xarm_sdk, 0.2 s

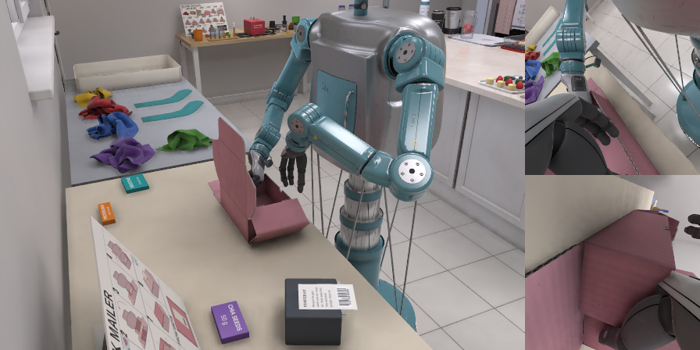R 418 -92 35, 84 -5 -55, 7 100 0, 0, tips 13 41 123, 17 53 124, 4 53 125. L 321 104 124, 6 16 -99, 6 98 16, 52, tips 15 -13 125, 21 -80 125, 4 -81 126. Base. Camera 890 1107 718, -38 -81 -44, -90 44 -3
right.set_servo_cartesian([418.4, -92.5, 35.3, 179.7, 57.0, 176.0])
right.set_gripper_position(0)
right.move_thumb(12.7, 40.8, 123.4)
right.move_index(16.7, 52.7, 124.4)
right.move_middle(4.0, 53.3, 124.6)
left.set_servo_cartesian([320.8, 103.8, 124.4, 170.7, 2.9, 175.9])
left.set_gripper_position(463)
left.move_thumb(15.3, -13.1, 124.6)
left.move_index(21.1, -80.2, 125.5)
left.move_middle(4.0, -80.5, 125.8)
base.move(0.0, 0.0, 0.0)

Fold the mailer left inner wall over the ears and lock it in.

right.set_servo_cartesian([418.4, -94.6, 27.4, 180.4, 58.7, 176.6])
right.move_thumb(18.4, 65.8, 112.2)
right.move_index(20.0, 36.0, 117.1)
right.move_middle(4.5, 46.6, 120.8)
left.set_servo_cartesian([350.6, 138.0, 130.2, 178.7, 0.3, 177.1])
left.move_thumb(15.4, -13.4, 124.3)
left.move_index(21.3, -80.4, 125.6)
left.move_middle(3.9, -80.4, 125.8)
base.move(-0.1, 0.0, 0.0)
